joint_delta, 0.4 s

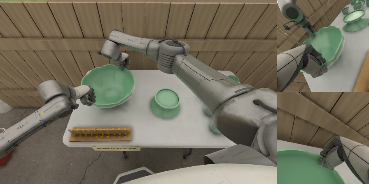R joints 74 18 -67 43 -141 78 -93, 802 -87 142, 0 0 -100, 74 -67 0, 0, tips 17 40 134, 24 56 134, 7 56 136, -12 54 132. L joints 31 46 -49 122 38 -65 26, 564 134 142, -1 0 -100, -74 68 1, 1, tips 17 -41 134, 25 -58 136, 6 -59 136, -11 -62 131. Torso joints 774. Base. Head -15 52. Camera 133 -18 725, 59 -16 -79, -26 -97 0

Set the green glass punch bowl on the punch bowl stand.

R517568499608529556517500t503529487i498488495m499491495r500494497 L537502510553521442535499t502473488i496516493m500510495r500504499 T501 B500500500 E501500
